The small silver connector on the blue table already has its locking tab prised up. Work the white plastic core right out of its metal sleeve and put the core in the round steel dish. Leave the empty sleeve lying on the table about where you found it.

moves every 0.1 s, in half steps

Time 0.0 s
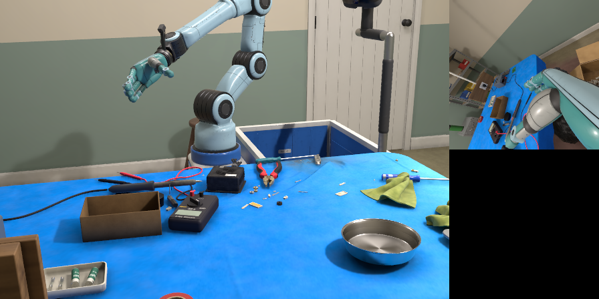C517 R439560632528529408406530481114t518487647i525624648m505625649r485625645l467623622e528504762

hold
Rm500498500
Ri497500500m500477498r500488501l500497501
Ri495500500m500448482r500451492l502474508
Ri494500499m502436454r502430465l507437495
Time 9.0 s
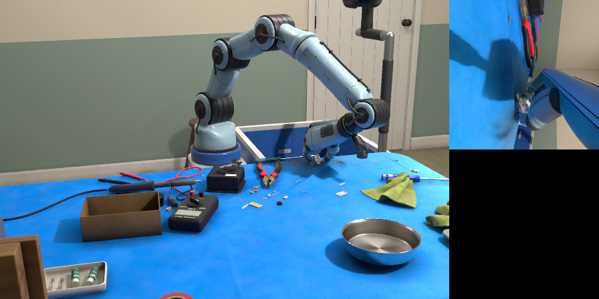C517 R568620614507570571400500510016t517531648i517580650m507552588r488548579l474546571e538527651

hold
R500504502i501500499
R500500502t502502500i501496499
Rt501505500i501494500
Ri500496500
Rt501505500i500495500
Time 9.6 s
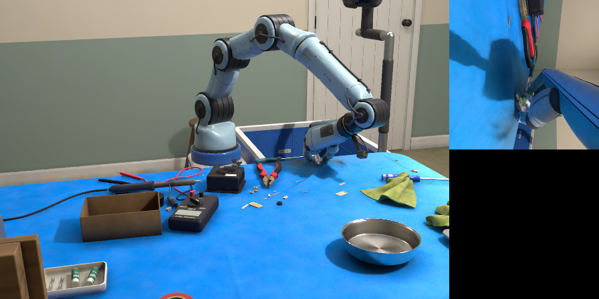C517 R568620614507570571400500510011t517535648i518577649m507552588r488548579l474546571e537527651

Rt500504500i500494500
Rt501505500
Rt501505500i501493500
Rt500505500i501492499
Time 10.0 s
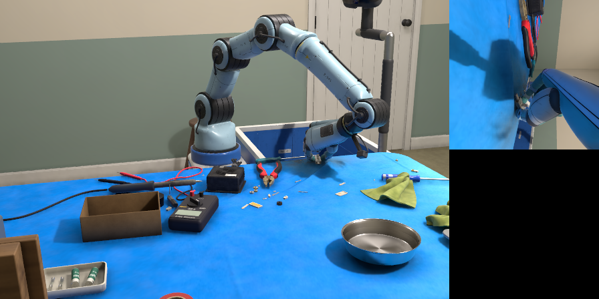C517 R568620614507570571400500510004t518540648i518573650m507552588r488548579l474546571e537527651

Rt500505500i501491499
Rt500503499i501493498
Rt501507497i502490496m500500498r500500498l501501498
Rt501511496i502486495m500500496r500500496l501500497
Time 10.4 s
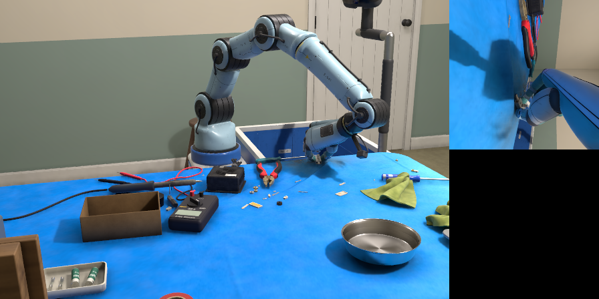C517 R568620614507570571400500510003t518540648i519571650m507552587r488548577l475547570e537527651

Ri502488496l501501497
Rm500500496r500500496l501500497
Rm500500496r500500497l501501497
Rm500500496r500500497l500500497
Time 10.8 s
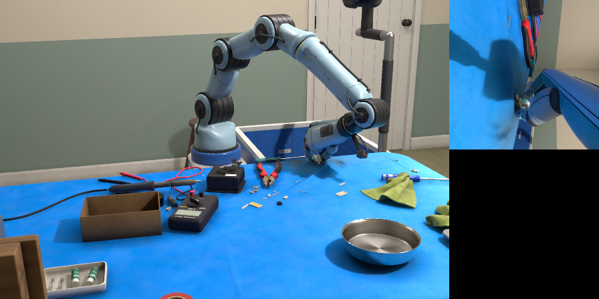C517 R568620614507570571400500510003t518541648i519571650m507552582r488548573l475547566e538527651

Rm500500496r500501497l500500497
hold
Rm500500496r500501497l500501497
R502494500
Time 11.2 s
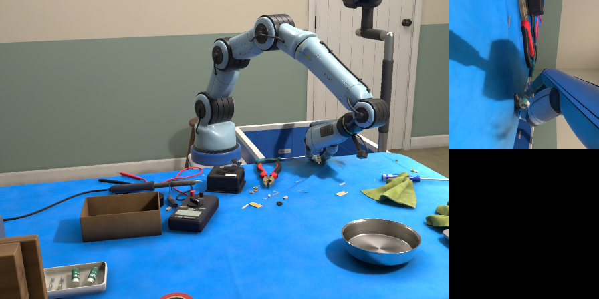C517 R568620614507570571400500510003t518541648i519571650m507552578r489549569l474548563e538527651

R502480500t502511497m500500497r500501497l500501498
R500466498498494500500t502510497i502490497m500501498l500501499
R499460494496482497500t501506498i501493498r499502499l500501499
R498468489496470497500t501505499i501495499m500500501r499501501l500500501
